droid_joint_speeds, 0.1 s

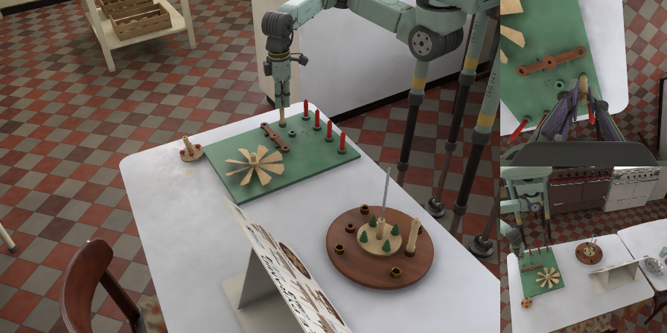R joints 85 99 -83 114 -79 92 -131, 621 -203 108, 0 0 -100, -33 -94 0, 15. Torso joints 615. Base. Camera 1193 845 846, -30 -71 -64, -89 46 -9

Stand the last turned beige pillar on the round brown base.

[0.00, 0.19, 0.27, -0.09, 0.27, 0.18, -0.03, 0.93, 0.001, 0.000, 0.000, 0.00]
